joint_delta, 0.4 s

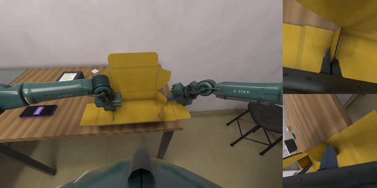R joints 87 50 -112 97 -75 23 -125, 531 -134 34, 36 61 -71, -22 -68 -70, 0. L joints 78 39 -94 106 -117 77 -106, 477 144 18, 26 1 -97, 5 -100 0, 2. Torso joints 346. Base. Head 0 44. Camera 110 0 478, 72 0 -69, 0 -100 0

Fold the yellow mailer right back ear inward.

R569423432594077559924500 L494498497490505496494498 T499 B500500500 E500500
